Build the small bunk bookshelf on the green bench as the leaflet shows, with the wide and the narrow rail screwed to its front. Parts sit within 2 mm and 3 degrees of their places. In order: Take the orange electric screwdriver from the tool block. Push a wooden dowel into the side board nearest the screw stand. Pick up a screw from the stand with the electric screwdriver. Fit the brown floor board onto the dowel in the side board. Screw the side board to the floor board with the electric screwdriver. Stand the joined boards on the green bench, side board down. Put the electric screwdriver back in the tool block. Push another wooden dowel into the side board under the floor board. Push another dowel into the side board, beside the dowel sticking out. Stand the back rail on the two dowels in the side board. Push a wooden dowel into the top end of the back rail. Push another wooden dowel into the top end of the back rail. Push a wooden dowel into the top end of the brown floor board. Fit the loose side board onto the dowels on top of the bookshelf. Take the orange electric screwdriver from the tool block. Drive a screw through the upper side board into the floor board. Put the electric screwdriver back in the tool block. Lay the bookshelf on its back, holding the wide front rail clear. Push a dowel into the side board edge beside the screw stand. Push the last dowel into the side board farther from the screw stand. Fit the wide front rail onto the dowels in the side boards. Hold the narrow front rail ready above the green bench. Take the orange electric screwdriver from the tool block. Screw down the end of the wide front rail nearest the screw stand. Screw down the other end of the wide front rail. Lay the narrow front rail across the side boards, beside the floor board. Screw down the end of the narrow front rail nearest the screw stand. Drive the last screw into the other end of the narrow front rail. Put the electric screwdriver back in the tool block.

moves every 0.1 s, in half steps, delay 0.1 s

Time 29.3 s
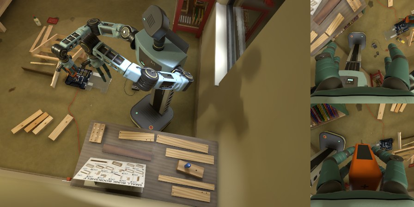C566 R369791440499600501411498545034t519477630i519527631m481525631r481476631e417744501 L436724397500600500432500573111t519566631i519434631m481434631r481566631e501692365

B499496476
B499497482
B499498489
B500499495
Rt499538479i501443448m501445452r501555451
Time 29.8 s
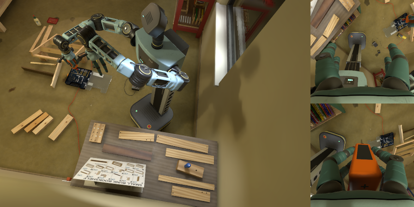C566 R368791453499600501414498551034t519477630i519527631m481525631r481476631e420744509 L432724405500600500437500578111t519566631i519434631m481434631r481566631e496692369

hold
hold
Ri501443450m501445452r501555451
hold
hold
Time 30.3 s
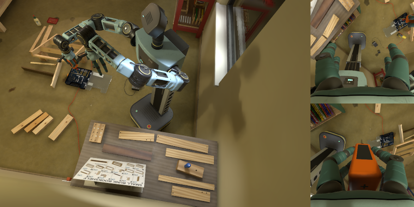C566 R368791453499600502414498551034t519477630i519527631m481525631r481475631e420744509 L432724405500600500437500578111t519566631i519434631m481434631r481566631e496692369

hold
hold
hold
R504504500e498508496 L506506500e498510505
R504518500e498524496 L506522500e498524505
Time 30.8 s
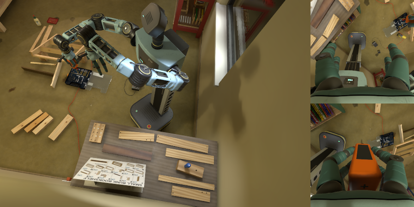C566 R368791453499600502414498551034t519477630i519527631m481525631r481475631e420744509 L432724405500600500437500578111t519566631i519434631m481434631r481566631e496692369

R504536500e498542496 L504540500e498542505
R504552500e498554496 L504554500e496554502
R502560499e499556498 L504564500e495560498
R504558498e499554498 L506560498e497558499
R504552498i501443449m501445452r501555451e498554496 L506554500e497556503
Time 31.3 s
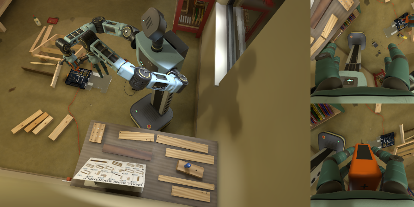C566 R368801453499600502414498551034t519477630i519527631m481525631r481475631e420754509 L432734405500600500437500578111t519566631i519434631m481434631r481566631e496702368

R504540500e498552496 L506542500e497552510
R504522500e498540496 L506526500e498538512
hold
hold
R504496500
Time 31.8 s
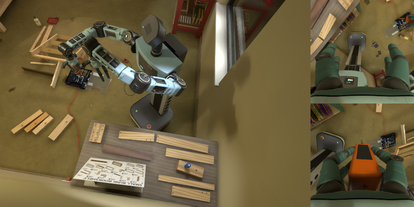C566 R368808453499600502414498551034t519477630i519527631m481525631r481475631e420761509 L432741405500600500437500578111t519566631i519434631m481434631r481566631e496709369

hold
L504500500
hold
L503508497501496502500t500490500i500510500m500510500r500490500
L502528484503486503500t500488500i500512500m500512500r500488500
L499554470506476504500t500489500i500511500m500511500r500489500
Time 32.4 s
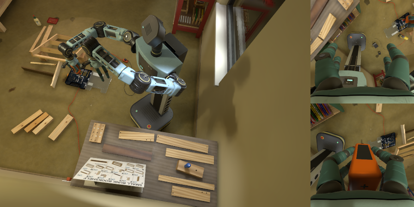C566 R368808453499600501414498551034t519477630i519527631m481525631r481475631e420761509 L432742405499600501435499576100t519558631i519441632m481441632r481559632e496709367

L496578458508466503500t500489500i500511500m500511500r500489500
Rt499538480i501443449m501445452r501555451 L495592450509458505500t500489500i500511500m500511500r500489500
Ri501443449m501445452r501555451 L493598447510454504500t500489500i500511500m500511500r500489500
Ri501443449m501445452r501555451 L493600447510454504500t500489500i500511500m500511500r500489500
Rt499538479i501443448m501445452r501555451 L493600447512454504500t500489500i500511500m500511500r500489500
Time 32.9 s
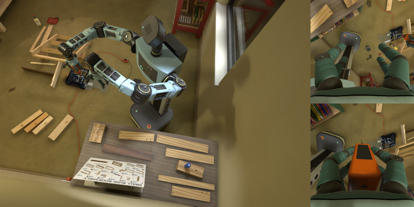C566 R368808453499600502414498551034t519477630i519527631m481525631r481475631e420761509 L430762395495600507416493553067t519541631i519457632m481457632r481543631e498717353

Ri501443448m501445452r501555451 L493600447512454504500t500489500i500511500m500511500r500489500
Ri501443448m501445452r501555451 L493600447512454504500t500488500i500511500m500511500r500489500
Ri501443449m501445452r501555451 L493602447512454504500t500488500i500512500m500512500r500488500
Ri501443449m501445452r501555451 L492602447513454501500t500487500i500512500m500512500r500488500
Ri501443449m501445452r501555451 L492600447513454501500t500494499i500513499m500513499r500487499
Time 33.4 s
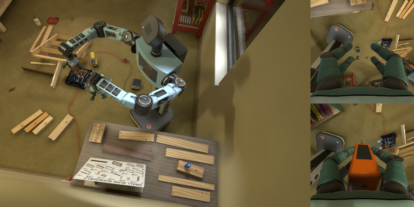C566 R368808453499600502414498551034t519477630i519527631m481525631r481475631e420761509 L426786382490598514402487517028t519520632i519476632m481476632r481525632e501727342

Ri501443448m501445452r501555451 L492600447515454500500t500495499i500506499m500506499r500494499
Ri501443448m501445452r501555451 L493600447515454500500i500506500m500506500r500494500
Ri501443449m501445452r501555451 L493600447515454500500t500492497i500511496m500511496r500489496
Ri501443449m501445452r501555451 L493600447515456500500t500499500i500502500m500502500r500498500
Ri501443448m501445452r501555451 L492600447514456498500t500492498i500513495m500513495r500487495
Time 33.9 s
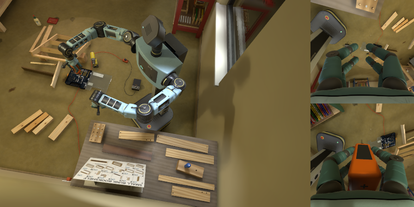C566 R368808453499600502414498551034t519477630i519527631m481525631r481475631e420761509 L424806372485597521402488485012t519514629i519486630m481486630r481514630e504739336

Ri501443448m501445452r501555451 L492602447516456498500t500503502i500497502m500497502r500503502
Ri501443448m501445452r501555451 L492600447516456498500
Rt499538480i501443449m501445452r501555451 L492602447518456497500
Ri501443449m501445452r501555451 L493602447518456497500
Ri501443448m501445452r501555451 L493600451516458496500
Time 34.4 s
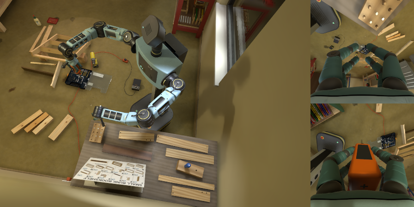C566 R368808453499600502414498551034t519477630i519527631m481525631r481475631e420761509 L421828361480594528412495453017t519517631i519484631m481484631r481516631e505753335

Ri501443448m501445452r501555451 L496594463512468497500i500499500m500499500r500501500
Ri501443448m502445452r501555451 L497578476508480499500
Ri501443448m502445452r501555451 L502548488
Ri501443448m502445452r501555451 L503520497500496500500
Ri501443448m502445452r501555451
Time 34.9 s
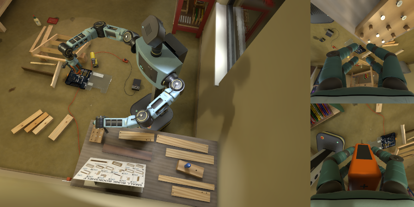C566 R368808453499600502414498551034t519477630i519527631m481524631r481475631e420761509 L420843356478593531420500440018t519517631i519483631m481483631r481517631e504763339

Ri501443448m502445452r501555451
Ri501443448m502445452r502555451
Ri501443448m502445452r502555451
Ri501443448m502445452r502555451
Ri501443448m502445452r502555451
Ri501443448m502445452r502555451
Ri501443448m502445452r502555451
Ri501443448m502445452r502555451
Ri501443448m502445452r502555451
Ri501443448m502445452r502555451
Ri501443448m502445452r502555450
Ri501443448m502445452r502555450 L506496500
Ri502443448m502445452r502555450
Ri502443448m502445452r502555450
